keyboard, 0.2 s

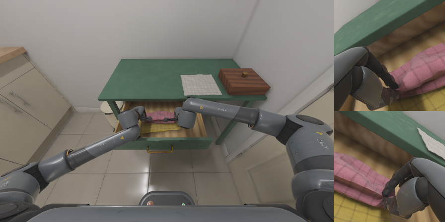R 57 558 421, -12 98 15, 11 -13 98, 0, tips 16 40 122, 24 55 123, 6 45 63, -14 43 56. L -141 559 431, 12 98 16, 12 15 -98, 0, tips 15 -31 124, 23 -46 123, 6 -45 63, -14 -43 56. Base. Head 0 49. Camera 1285, 0 75 66, 100 0 0

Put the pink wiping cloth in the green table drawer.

R> f6 s9 index 0 -1 -1 L> f7 s9
